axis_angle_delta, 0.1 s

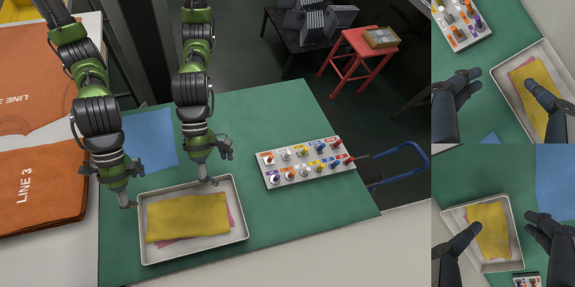R 655 -74 140, 7 3 -100, -98 17 -6, 65, tips 0 -42 146, 12 41 147, -12 40 147. L 657 161 147, 31 37 -88, 80 -60 3, 65, tips 0 42 146, 12 -40 146, -12 -41 147. Base. Camera 861 95 707, -45 11 -89, 24 97 0

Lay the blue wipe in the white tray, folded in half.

right position: -1.4 -0.7 -0.4; rotation: -0.50 0.79 0.35 0.7; gripper: 6.6; thumb: 0.0 0.0 0.0; index: 0.0 0.0 0.0; middle: 0.0 0.0 0.0
left position: -1.4 -0.4 0.4; rotation: 0.77 -0.04 -0.64 19.6; gripper: 6.6; thumb: 0.0 0.0 0.0; index: 0.0 0.0 0.0; middle: 0.0 0.0 0.0
base: 0.0 0.0 0.0
